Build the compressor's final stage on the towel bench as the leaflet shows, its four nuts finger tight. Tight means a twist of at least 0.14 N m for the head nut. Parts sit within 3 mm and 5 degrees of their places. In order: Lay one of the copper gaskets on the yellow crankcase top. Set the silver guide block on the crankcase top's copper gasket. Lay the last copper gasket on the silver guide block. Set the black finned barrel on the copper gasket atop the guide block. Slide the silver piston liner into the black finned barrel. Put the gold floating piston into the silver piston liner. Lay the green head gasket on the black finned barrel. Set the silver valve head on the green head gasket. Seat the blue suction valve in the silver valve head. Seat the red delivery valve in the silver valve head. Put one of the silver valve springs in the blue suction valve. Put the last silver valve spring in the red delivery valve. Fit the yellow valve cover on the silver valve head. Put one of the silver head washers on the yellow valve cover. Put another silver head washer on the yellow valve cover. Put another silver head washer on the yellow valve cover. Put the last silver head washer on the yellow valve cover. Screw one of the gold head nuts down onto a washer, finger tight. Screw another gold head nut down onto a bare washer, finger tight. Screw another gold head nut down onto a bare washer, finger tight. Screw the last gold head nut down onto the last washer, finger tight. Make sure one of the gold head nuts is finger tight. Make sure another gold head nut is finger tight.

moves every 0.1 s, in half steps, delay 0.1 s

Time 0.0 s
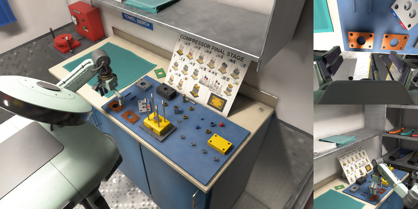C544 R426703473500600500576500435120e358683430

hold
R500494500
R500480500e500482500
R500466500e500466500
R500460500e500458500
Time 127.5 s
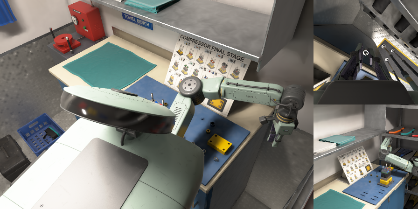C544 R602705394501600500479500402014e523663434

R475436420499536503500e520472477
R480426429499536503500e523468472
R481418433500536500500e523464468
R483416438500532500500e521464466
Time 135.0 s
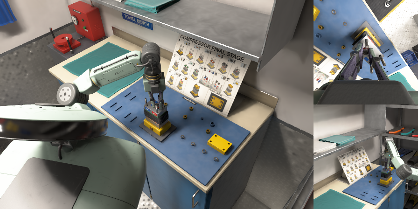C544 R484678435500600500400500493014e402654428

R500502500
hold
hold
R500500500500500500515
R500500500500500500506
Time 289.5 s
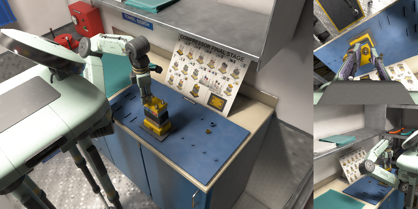C544 R472673440500600500449500586026e410643497

R500500500500394500500e502500499
R500500500501394502500e504500499
R500500500500394500500e499498498
R500500500500394500500e503502503
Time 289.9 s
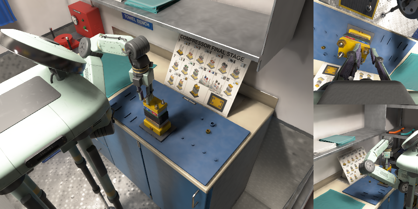C544 R472673440500600500403500524026e410643497

R499500498500394500500e503502501
R500500500500394500500e497498499
R500500500500394500500e500500500
R500500500500394500500e500498500
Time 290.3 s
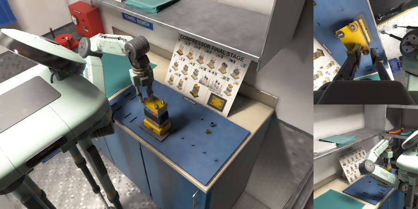C544 R472673440500600500416500446026e410643497

R500500500500394500500e503502501
R500500500500396500500e503502501
R500500500498396501500e497498497
R500500500498394501500e503502501
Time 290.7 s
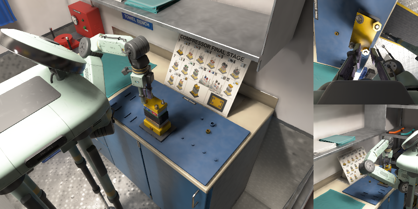C544 R472673440500600500481500402026e410643497

R499500498500396500500e504502501
R500500500500394500500e499498498
R500500500500394500500e499498498
R500500500500394500500e499498498
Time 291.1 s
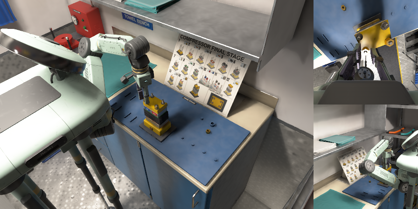C544 R472673440500600500557500418026e410643497

R500500500500394500500e502500499
R500500500500394500500e503502501
R500500500500402500500e497498499
R500500500500440500500
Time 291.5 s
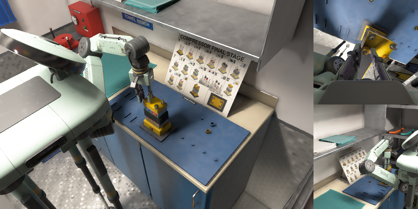C544 R472673440500600500598500482026e410643497

R500500500500478500500
hold
hold
R500500500500502500483
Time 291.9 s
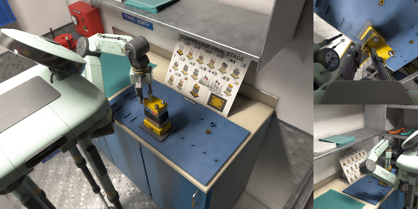C544 R472673440500600500600500491026e408642496

hold
hold
hold
hold
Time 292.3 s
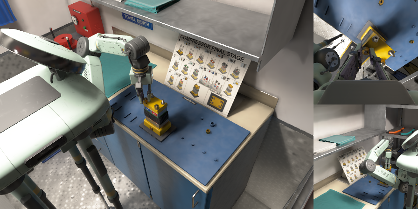C544 R472673440500600500600500491018e408642496

hold
hold
hold
R500500500500544500500
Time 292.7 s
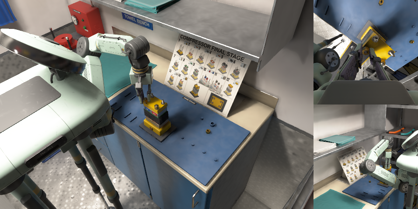C544 R472673440500600500600500491018e408642496

R500500500500588500500
R498500501498604501500
R498500501498604501500e565552528
R498500501500602500500e533524511
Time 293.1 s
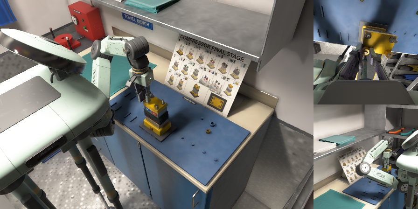C544 R472673440500600500568500427018e423653504

R498500501500602500500e507506502
R498500501500604500500e498500501
R499500503500604500500e503504501
R499500503500602500500e496498499
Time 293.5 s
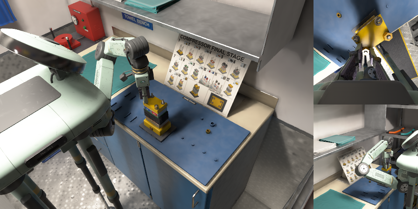C544 R472673440500600500497500400018e425655504

R499500503500604500500e493496498
R499500503500604500500e493496498
R501500502500602500500e500500500
R501500502500602500500e497498499
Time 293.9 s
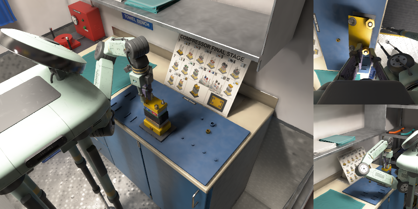C544 R472673440500600500427500432018e424654504

R501500502500604500500e497498499
R501500502500604500500e503502501
R501500502500604500500e497498499
R501500502500604500500e496498499
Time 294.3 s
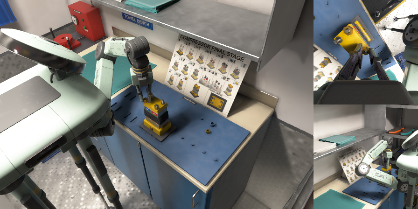C544 R472673440500600500400500504018e424654504

R501500502500604500500e503502501
R503500501500604500500e508506504
R503500501499604498500e500502500
R503500501499602498500e500502500
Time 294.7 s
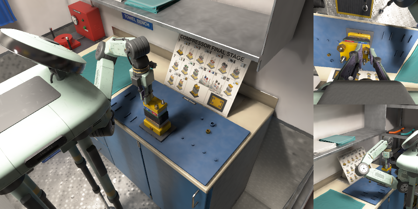C544 R472673440500600500433500574018e425654504

R503500501500596500500e500500500
R503500501500560500500e498498501
hold
hold
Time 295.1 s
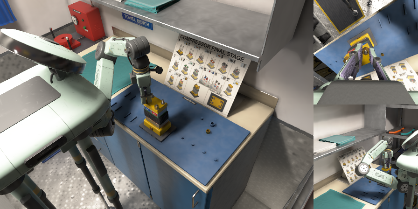C544 R473673440499600500473500596018e425654504

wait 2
R503500501499502498500
R503500501499506498500
R503500501500508500500
R503500501500510500500e500500500
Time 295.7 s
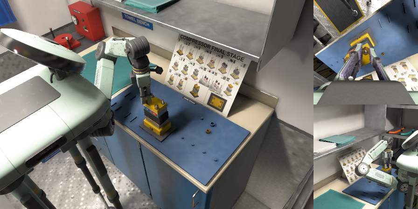C544 R473673440500600500476500597018e426655504

R503500501499510498500e491496499
R503500501499506498500
hold
hold
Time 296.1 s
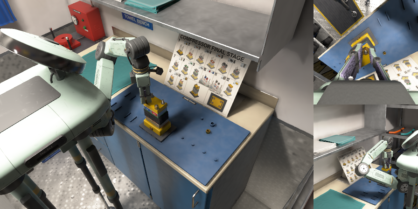C544 R473673440500600500482500598018e425655504

hold
hold
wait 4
R503500501502540499500e499498498
R502500499502582499500e506502500
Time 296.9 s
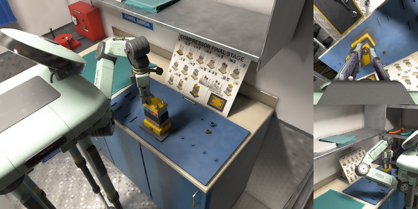C544 R473673440500600500494500600018e425655504

R502500499500598500500e523514505
R502500499500592500500e521514506
R502500499499558498500e507506502
hold
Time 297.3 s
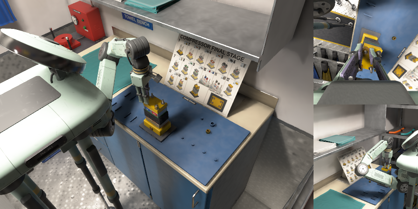C544 R473673440500600500552500585018e428656505

R500500500500510500500
R500500500500512500500e502500499
R500500500500512500500
R502500499500512500500e500500500
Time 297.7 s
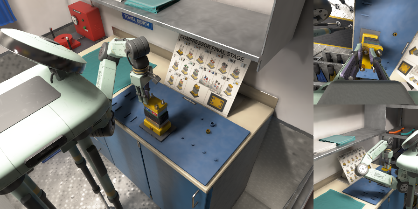C544 R473673440500600500558500582018e428657505

hold
hold
hold
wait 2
R500500500500502500515
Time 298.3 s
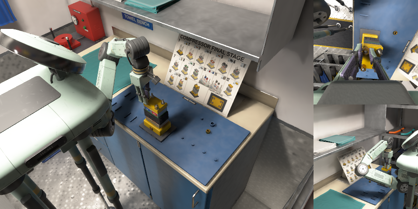C544 R473673440500600500560500580018e428656505

R500500500500502500508
hold
hold
hold
